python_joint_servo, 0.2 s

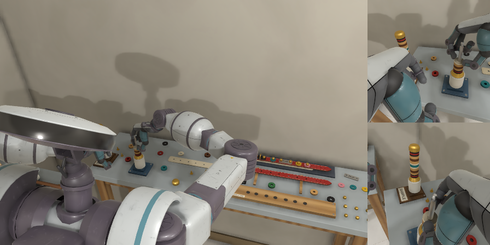R joints 96 17 -87 77 95 -44 11, 745 209 958, -31 29 -90, 65 76 2, 13, tips 24 33 133, 26 79 136, 9 54 83. L joints 122 74 -122 134 32 -57 119, 602 272 984, 20 -37 -91, -87 -49 1, 29, tips 24 -24 133, 25 -92 135, 9 -54 93. Torso joints 497. Camera -344 -437 1934, 78 28 -57, 29 -95 -7
right.servo_j([1.675, 0.303, -1.516, 1.351, 1.664, -0.766, 0.184])
right.gripper.move(0.013)
right.move_thumb(0.024, 0.033, 0.133)
right.move_index(0.026, 0.079, 0.136)
right.move_middle(0.009, 0.054, 0.083)
left.servo_j([2.125, 1.295, -2.131, 2.338, 0.555, -1.002, 2.076])
left.gripper.move(0.029)
left.move_thumb(0.024, -0.024, 0.133)
left.move_index(0.025, -0.092, 0.135)
left.move_middle(0.009, -0.054, 0.093)
torso.move(0.497)

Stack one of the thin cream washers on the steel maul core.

right.servo_j([1.675, 0.303, -1.516, 1.349, 1.665, -0.767, 0.182])
right.gripper.move(0.012)
right.move_thumb(0.024, 0.034, 0.133)
right.move_index(0.026, 0.078, 0.136)
right.move_middle(0.009, 0.055, 0.083)
left.move_thumb(0.024, -0.023, 0.133)
left.move_middle(0.009, -0.054, 0.092)
